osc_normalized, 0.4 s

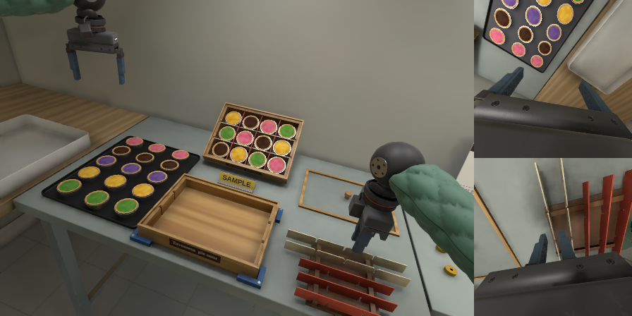R 483 -697 58, 0 0 -100, -94 34 0, 24. L 867 -29 251, 0 0 -100, 0 100 0, 110. Camera 82 -356 513, 84 -9 -53, -4 -99 11

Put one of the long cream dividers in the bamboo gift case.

[0.030, 0.096, -0.143, 0.000, 0.000, 0.000, 0.57, -0.001, -0.003, 0.001, 0.000, 0.000, 0.000, -1.00]
